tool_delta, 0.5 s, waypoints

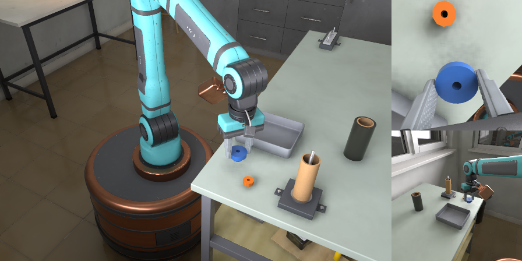R 112 633 708, 0 100 0, -94 0 -33, 48. Camera 686, 0 62 78, 100 1 0

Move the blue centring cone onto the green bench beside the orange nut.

R499500526500500500490
